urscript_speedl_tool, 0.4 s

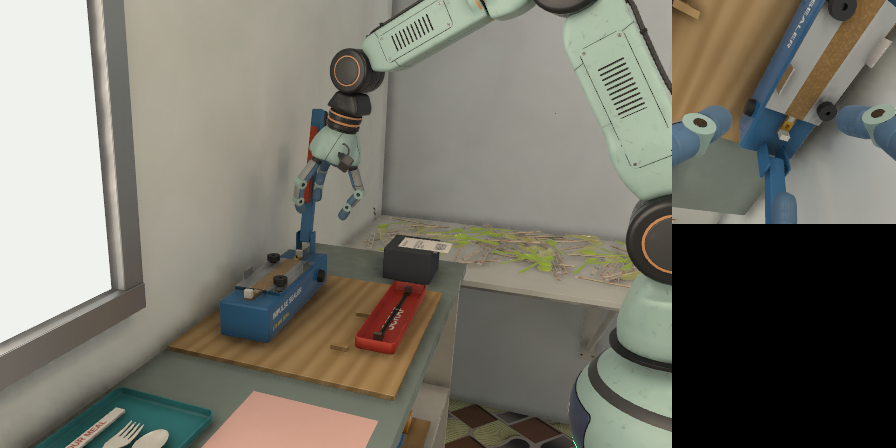R -21 239 1000, -23 96 14, -91 -26 31, 74, tips 0 -45 147, 39 23 147, -39 23 147. Base. Camera 456, 1 27 96, 100 -3 0

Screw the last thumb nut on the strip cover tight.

speedl(in_tool([0.009, -0.099, -0.079, -0.19, -0.04, 0.00]), a=5)
rq_move(122)
set_thumb([0.000, 0.000, 0.000])
set_index([0.000, 0.000, 0.000])
set_middle([0.000, 0.000, 0.000])
set_base([0.000, 0.000, 0.000])
